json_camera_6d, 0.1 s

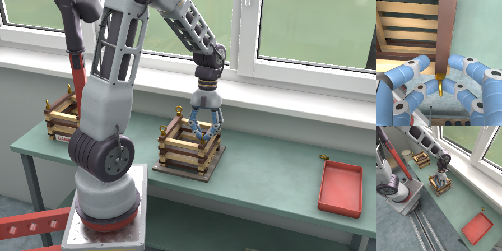R 51 26 1346, -5 94 34, 96 14 -23, 23, tips 19 -19 146, 18 19 147, -18 9 146, -18 -7 145. Base. Camera 1584, 0 -86 -52
{"arm": {"position": [0.051, 0.026, 1.346], "rotation": [0.267, -0.320, 0.909, 0.962, 0.138, -0.234], "gripper": 0.023, "thumb": [0.019, -0.019, 0.146], "index": [0.018, 0.019, 0.147], "middle": [-0.018, 0.009, 0.146], "ring": [-0.018, -0.007, 0.145]}, "base": [0.000, 0.000, 0.000]}

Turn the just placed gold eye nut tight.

{"arm": {"position": [0.058, 0.030, 1.341], "rotation": [0.715, -0.177, 0.676, 0.684, 0.379, -0.623], "gripper": 0.023, "thumb": [0.019, -0.019, 0.146], "index": [0.018, 0.019, 0.146], "middle": [-0.018, -0.004, 0.139], "ring": [-0.018, 0.003, 0.139]}, "base": [0.000, 0.000, 0.000]}
